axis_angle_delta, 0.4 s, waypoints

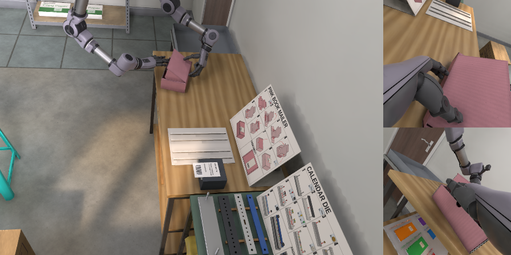R 290 -67 844, 25 37 -89, 48 75 45, 28, tips 56 104 74, 30 143 97, 5 150 106, -20 143 99, -44 122 86. L 467 25 886, -70 -34 -63, -68 59 44, 88, tips 15 6 124, 25 -96 126, 5 -98 125, -11 -40 67, -27 -38 60. Base. Camera 940 -1434 2039, -17 66 -73, 91 39 14

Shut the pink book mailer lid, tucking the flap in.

right position: -0.2 0.0 -1.4; rotation: -0.29 0.88 -0.37 1.0; gripper: 2.8; thumb: 0.0 0.0 0.0; index: 0.0 -0.1 0.0; middle: 0.0 0.3 -0.4; ring: 0.0 -0.1 0.2; little: 0.0 0.0 0.0
left position: -0.6 0.2 -0.6; rotation: 0.00 0.05 1.00 2.1; gripper: 7.2; thumb: 0.0 -0.3 0.1; index: -0.1 0.6 0.1; middle: 0.0 0.0 -0.1; ring: 0.0 0.1 -0.1; little: 0.0 0.0 0.0
base: 0.0 0.0 0.0
